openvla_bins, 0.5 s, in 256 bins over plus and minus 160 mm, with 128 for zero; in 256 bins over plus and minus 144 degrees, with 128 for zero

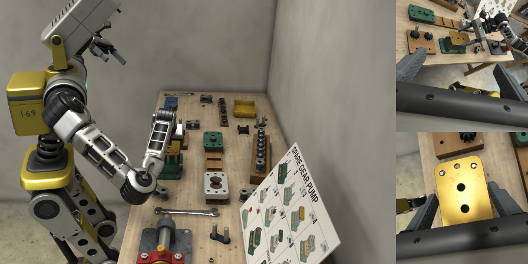R -109 41 1458, -1 42 91, 100 2 0, 81. L -338 -291 1554, 68 69 -25, -39 5 -92, 110. Base. Camera 826, 2 -88 -47

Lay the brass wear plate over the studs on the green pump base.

128 137 133 128 128 128 165 128 128 128 128 128 128 255 128 128 128
